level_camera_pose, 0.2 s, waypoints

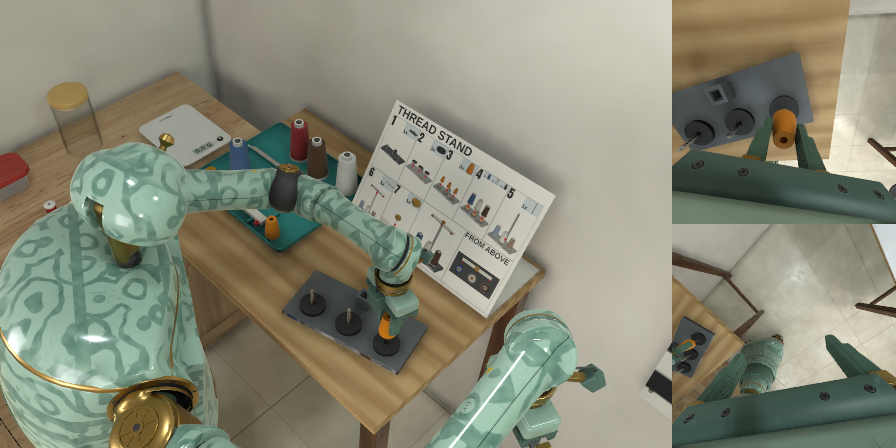R 238 911 460, 0 100 0, 29 0 -96, 110. L 106 1142 807, -1 100 0, 47 0 -88, 31. Base. Camera 1236, 0 73 68, 100 0 0
R560728365500600500529500404110 L526785452499600500547500412031 B500500500

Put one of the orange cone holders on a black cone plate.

R559728365 L527791452500600500547500412021
